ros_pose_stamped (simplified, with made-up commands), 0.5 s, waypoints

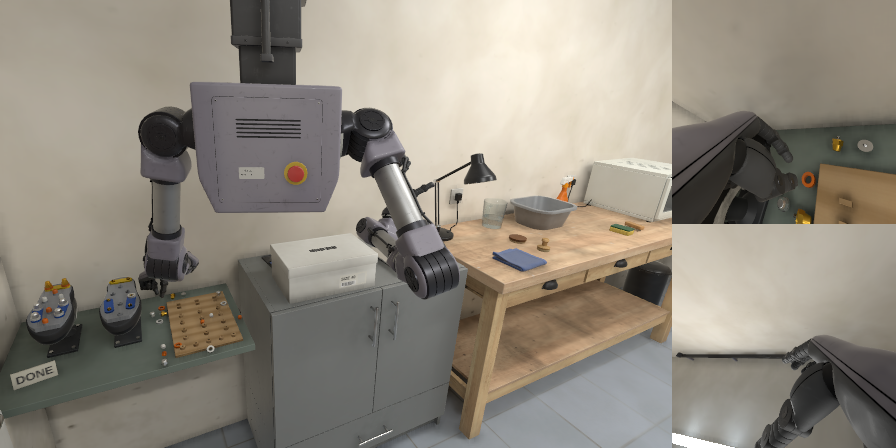R 237 -423 567, 2 -73 68, 82 40 41, 96, tips 15 -12 123, 26 105 124, 5 106 125, -16 106 122, -40 102 103. L 448 440 70, 0 0 -100, -50 -87 0, 5, tips 15 -32 125, 22 -61 125, 5 -43 74, -11 -40 66, -27 -37 59. Base. Camera -862 -35 813, 93 -12 -34, -12 -99 3
right_pose: {position: {x: 0.2369, y: -0.4229, z: 0.5671}, orientation: {x: 0.349, y: 0.191, z: -0.420, w: 0.816}}
right_gripper: {position: 0.0960}
right_thumb: {thumb_x: 0.0150, thumb_y: -0.0121, thumb_z: 0.1231}
right_index: {index_x: 0.0259, index_y: 0.1054, index_z: 0.1244}
right_middle: {middle_x: 0.0050, middle_y: 0.1063, middle_z: 0.1253}
right_ring: {ring_x: -0.0161, ring_y: 0.1062, ring_z: 0.1217}
right_little: {little_x: -0.0397, little_y: 0.1020, little_z: 0.1032}
left_pose: {position: {x: 0.4477, y: 0.4403, z: 0.0699}, orientation: {x: -0.966, y: 0.259, z: -0.001, w: 0.002}}
left_gripper: {position: 0.0053}
left_thumb: {thumb_x: 0.0150, thumb_y: -0.0320, thumb_z: 0.1247}
left_index: {index_x: 0.0217, index_y: -0.0614, index_z: 0.1253}
left_middle: {middle_x: 0.0050, middle_y: -0.0433, middle_z: 0.0740}
left_ring: {ring_x: -0.0113, ring_y: -0.0400, ring_z: 0.0658}
left_little: {little_x: -0.0270, little_y: -0.0373, little_z: 0.0593}
base: {forward: 0.0000, left: 0.0000, turn_left: 0.000}

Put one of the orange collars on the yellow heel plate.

right_pose: {position: {x: 0.2369, y: -0.4232, z: 0.5671}, orientation: {x: 0.349, y: 0.191, z: -0.420, w: 0.816}}
left_pose: {position: {x: 0.4481, y: 0.4402, z: 0.0180}, orientation: {x: -0.965, y: 0.261, z: 0.000, w: 0.002}}
left_gripper: {position: 0.0058}
left_thumb: {thumb_x: 0.0151, thumb_y: -0.0321, thumb_z: 0.1247}
left_index: {index_x: 0.0214, index_y: -0.0613, index_z: 0.1261}
left_middle: {middle_x: 0.0050, middle_y: -0.0440, middle_z: 0.0732}
left_ring: {ring_x: -0.0117, ring_y: -0.0403, ring_z: 0.0653}
left_little: {little_x: -0.0273, little_y: -0.0372, little_z: 0.0594}
